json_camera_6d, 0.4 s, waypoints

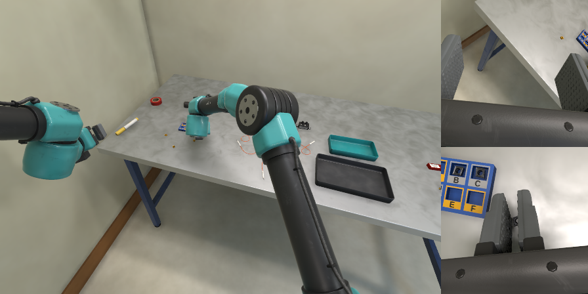R -95 -81 998, -4 -3 100, 100 -4 4, 10. L -395 -28 620, -25 -25 93, 91 -39 14, 94. Camera 655, 0 -72 -69
{"right": {"position": [-0.095, -0.081, 0.998], "rotation": [-0.037, -0.999, -0.030, 0.999, -0.038, 0.038], "gripper": 0.010}, "left": {"position": [-0.395, -0.028, 0.620], "rotation": [-0.326, -0.887, -0.326, 0.911, -0.387, 0.143], "gripper": 0.094}}

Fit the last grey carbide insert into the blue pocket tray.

{"right": {"position": [-0.096, -0.085, 0.994], "rotation": [-0.036, -0.999, -0.030, 0.999, -0.037, 0.038], "gripper": 0.007}, "left": {"position": [-0.395, -0.028, 0.620], "rotation": [-0.326, -0.887, -0.326, 0.911, -0.387, 0.143], "gripper": 0.094}}
